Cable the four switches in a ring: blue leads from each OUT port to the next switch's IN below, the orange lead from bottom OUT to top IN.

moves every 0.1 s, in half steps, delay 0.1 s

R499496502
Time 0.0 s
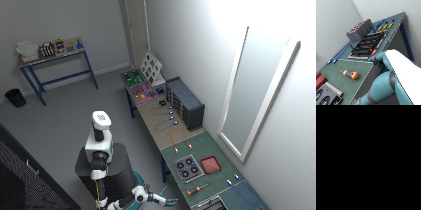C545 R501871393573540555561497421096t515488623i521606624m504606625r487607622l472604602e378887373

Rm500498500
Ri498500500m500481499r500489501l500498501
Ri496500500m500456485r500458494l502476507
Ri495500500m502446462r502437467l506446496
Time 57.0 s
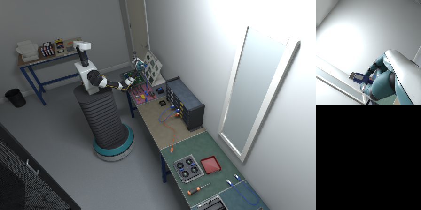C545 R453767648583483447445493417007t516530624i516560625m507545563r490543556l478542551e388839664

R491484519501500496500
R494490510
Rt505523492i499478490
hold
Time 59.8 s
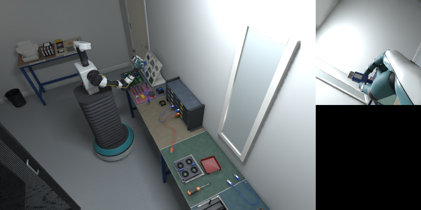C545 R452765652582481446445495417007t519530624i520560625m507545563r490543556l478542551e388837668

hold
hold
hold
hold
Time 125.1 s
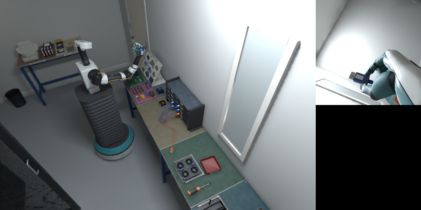C545 R453727652576469443441502419008t515530624i515561625m506545562r490543556l478542551e403811675

hold
hold
hold
hold
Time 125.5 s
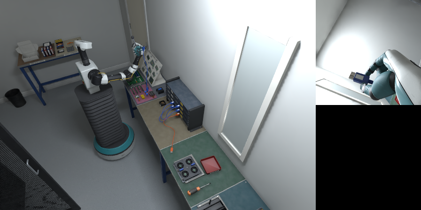C545 R453727652576469443441502419008t515530624i515561625m506545562r490543556l478542551e403811675

hold
hold
hold
hold
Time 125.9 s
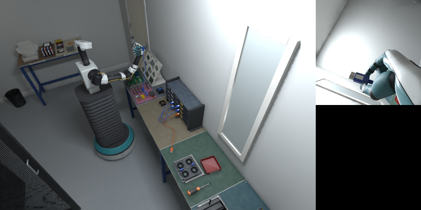C545 R453727652576469443441502419008t515530624i515561625m506545562r490543556l478542551e403811675

hold
hold
hold
hold
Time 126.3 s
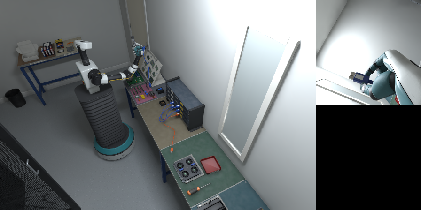C545 R453727652576469443441502419008t515530624i515561625m506545562r490543556l478542551e403811675

hold
hold
hold
hold
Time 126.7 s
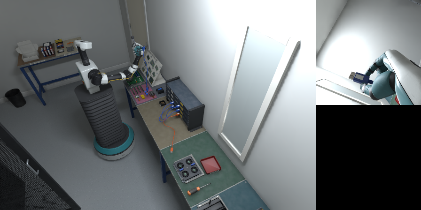C545 R453727652576469443441502419008t515530624i515561625m506545562r490543556l478542551e403811675

hold
hold
hold
hold
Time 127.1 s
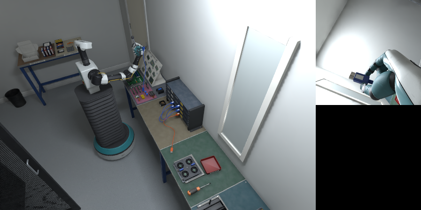C545 R453727652576469443441502419008t515530624i515561625m506545562r490543556l478542551e403811675

hold
hold
hold
hold
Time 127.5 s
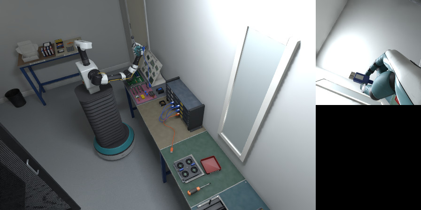C545 R453727652576469443441502419008t515530624i515561625m506545562r490543556l478542551e403811675

hold
hold
hold
Rt502511497
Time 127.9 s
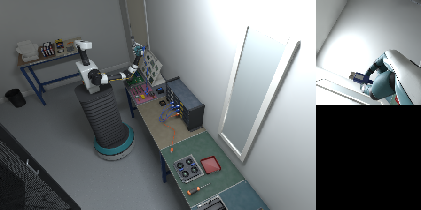C545 R453727652576469443441502419008t515530624i515561625m506545562r490543556l478542551e403811675

hold
hold
hold
hold
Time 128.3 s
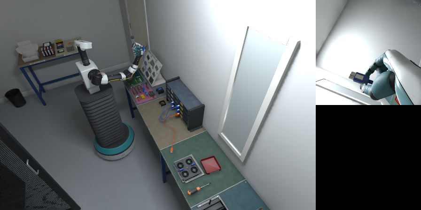C545 R453727652576469443441502419008t516530624i515561625m506545562r490543556l478542551e403811675

hold
hold
hold
hold
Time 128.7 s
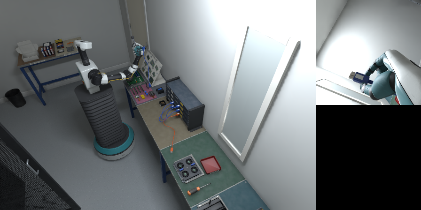C545 R453727652576469443441502419008t516530624i515561625m506545562r490543556l478542551e403811675

hold
hold
hold
hold
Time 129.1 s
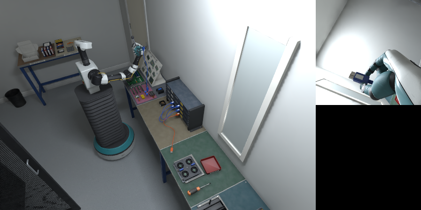C545 R453727652576469443441502419008t516530624i515561625m506545562r490543556l478542551e403811675

hold
hold
hold
hold
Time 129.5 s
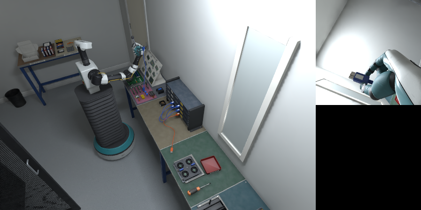C545 R453727652576469443441502419008t516530624i515561625m506545562r490543556l478542551e403811675

hold
hold
hold
hold
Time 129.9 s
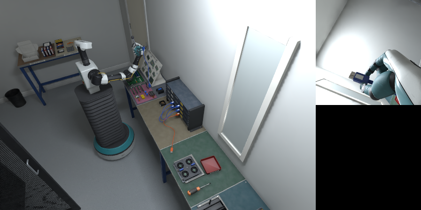C545 R453727652576469443441502419008t516530624i515561625m506545562r490543556l478542551e403811675

hold
hold
hold
hold
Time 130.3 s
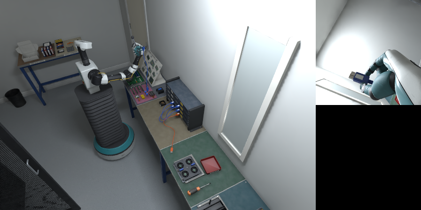C545 R453727652576469443441502419008t516530624i515561625m506545562r490543556l478542551e403811675

hold
hold
hold
hold
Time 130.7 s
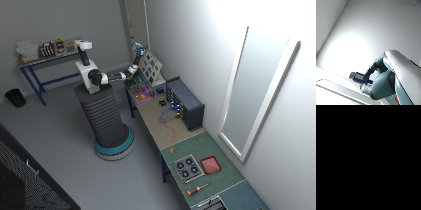C545 R453727652576469443441502419008t516530624i515561625m506545562r490543556l478542551e403811675

hold
hold
Rt500511497
hold
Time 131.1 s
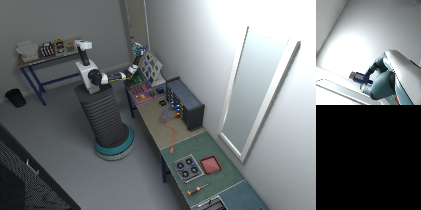C545 R453727652576469443441502419008t516530624i515561625m506545562r490543556l478542551e403811675

hold
hold
hold
hold
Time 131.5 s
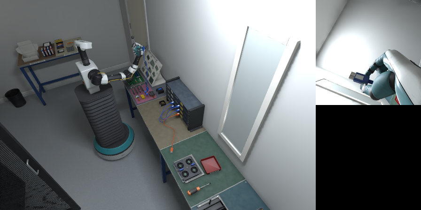C545 R453727652576469443441502419008t515530624i515562625m506545562r490543556l478542551e403811675

hold
hold
hold
hold
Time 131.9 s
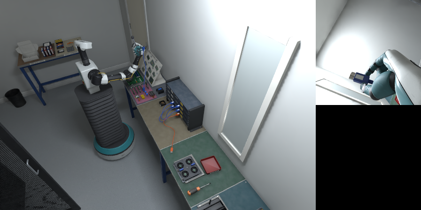C545 R453727652576469443441502419008t515530624i515562625m506545562r490543556l478542551e403811675

hold
hold
hold
hold
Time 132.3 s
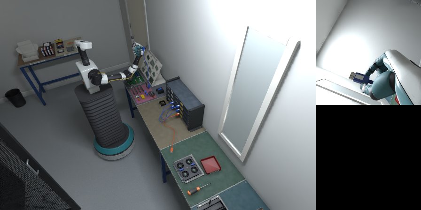C545 R453727652576469443441502419008t515530624i515562625m506545562r490543556l478542551e403811675

hold
hold
hold
hold
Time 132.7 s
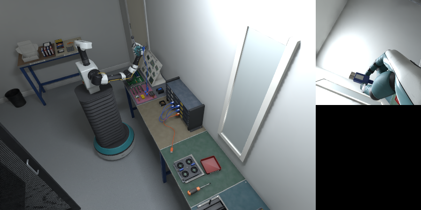C545 R453727652576469443441502419008t515530624i515562625m506545562r490543556l478542551e403811675

hold
hold
hold
hold
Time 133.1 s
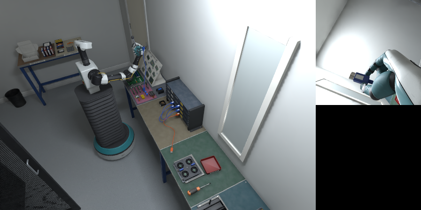C545 R453727652576469443441502419008t515530624i515562625m506545562r490543556l478542551e403811675

hold
R494520500
R493550499
R491580498
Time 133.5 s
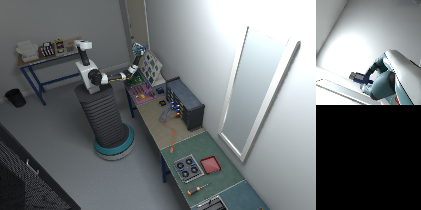C545 R453728652576469443441502419008t515530624i515562625m506545562r490543556l478542551e403812675

R489598498500500500500
R487612497501496511500
R488612495503492521500t502513496i502488496
R489608491511486533500t502516495i502485495
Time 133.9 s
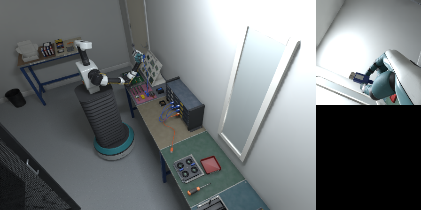C545 R452750652578471445442500418008t515530624i515562625m506545562r490543556l478542551e395829672

R495606485518480540500t502518494i503483494
R511594472520478541500t502520493i503481493
R530582454517478539500t503522492i504479491
R551564433505480534500t503523492i504477491
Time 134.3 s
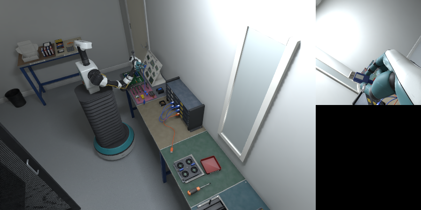C545 R452773648589499455455495411007t515531624i515561625m506545562r490543556l478542551e384842670

R566544419491482529500
R572534412481482531500i504478491
R571530413478482534500
R568532416477480538500
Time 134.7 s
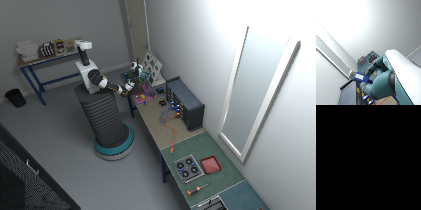C545 R466786632593519467471482406007t516531624i515561625m506545562r490543556l478542551e390847650

R569536419476480543500
R569540419477480547500
R570546420479480551500
R567550423483480552500
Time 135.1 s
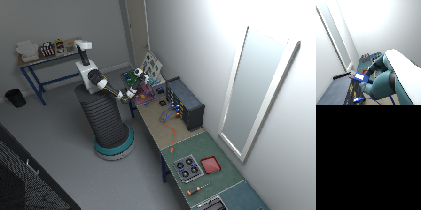C545 R482796615587543476494460408007t516531624i515561625m506545562r490543556l478542551e395845622

R567554423491480553500
R563556425506482551500
R558558428518486546500
R556564430532488539500
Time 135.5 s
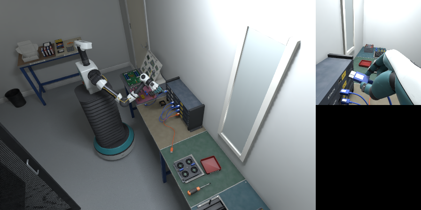C545 R496810599568572485524459412007t516531624i515561625m506545562r490543556l478542551e398836603

R554566436542490531500
R559566442541492523500
R562560456536494513500
R557542481522498506500
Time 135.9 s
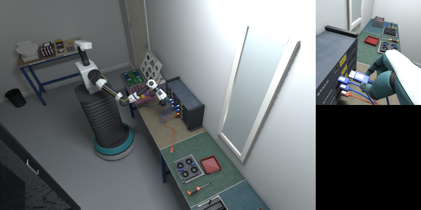C545 R508826587549587511538490408007t516531624i515561625m506545562r490543556l478542551e403825596

R544518504509500502500t501523492
R525502511
R508496507
Rt501516494i503484494
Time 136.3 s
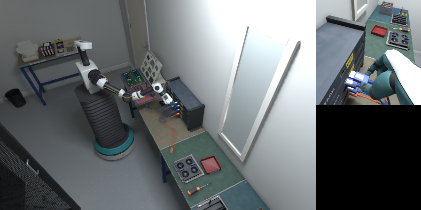C545 R517832585545587521540502408007t516531624i515561625m506545562r490543556l478542551e409820604

Rt500510497i502490497
hold
hold
R497494503
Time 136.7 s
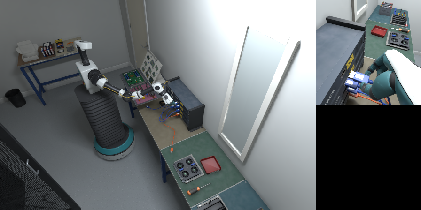C545 R518832585546586521539501408007t516531624i516562625m506545562r490543556l478542551e409820605

hold
hold
hold
hold
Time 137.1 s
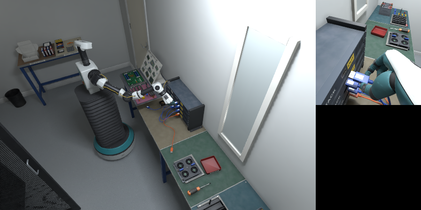C545 R518832585546586521539501408008t515531624i516562625m506545562r490543556l478542551e409820605

hold
R506494505496498505500
R515490510492498512500
R515490513494498510500t500512497i501489497
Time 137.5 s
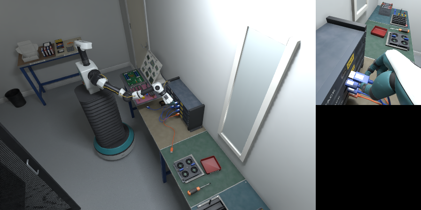C545 R518832585545587520540501408008t515531624i516562625m506545562r490543556l478542551e410819607

R511494512496500505500
R508496507t500510497i501490497
R506494505t501510497
Ri502489496
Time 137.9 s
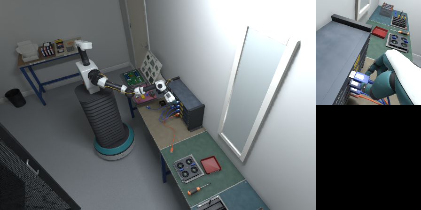C545 R522832587540590517540500408007t515531624i515562626m506545562r490543556l478542551e415813614

R499496504t503512497i502487496
Rt503515496i503485495
Rt503518494i503483494
R499496504500498500500t503520493i503480492
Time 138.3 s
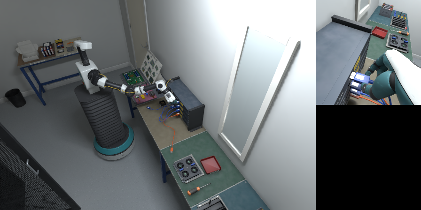C545 R522831587540590517540500408007t514531624i515562625m506545562r490543556l478542551e416812615

Rt504522492i503478491
Rt504522492i504477491
R500498506t505526489i505473488
R506498511t506530487i506470486
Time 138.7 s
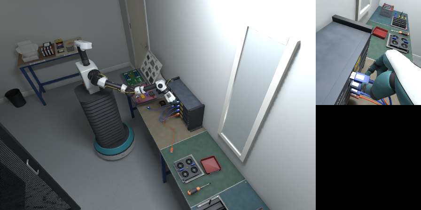C545 R522831587540590517540500409006t514532624i515562625m506545562r490543556l478542551e416812615

R515498519t506531487i506469485
R520496523
R520496526
R517498526
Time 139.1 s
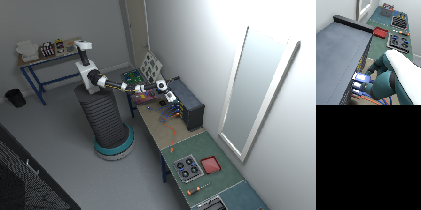C545 R524832588539590517540500408006t512533623i515562625m506545562r490543556l478542551e418808619

Rt507530487
R513502522
hold
hold
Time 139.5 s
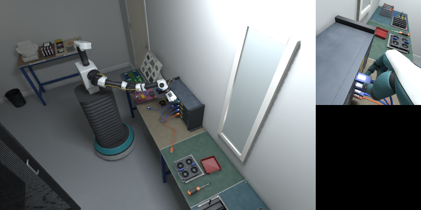C545 R525831589539590516539500408005t510533623i515562625m506545562r490543556l478542551e419805621

hold
R502500513
R496500507
R490500502
